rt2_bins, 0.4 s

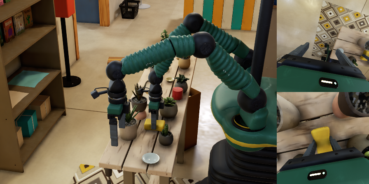R 476 -94 25, 0 0 -100, -3 -100 0, 51. L 550 366 262, 0 0 -100, 0 -100 0, 110. Base. Camera 253 1515 1065, 17 -87 -47, -98 -19 0

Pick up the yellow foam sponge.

0 126 125 165 128 128 128 143 128 128 128 128 128 128 0 128 128 128
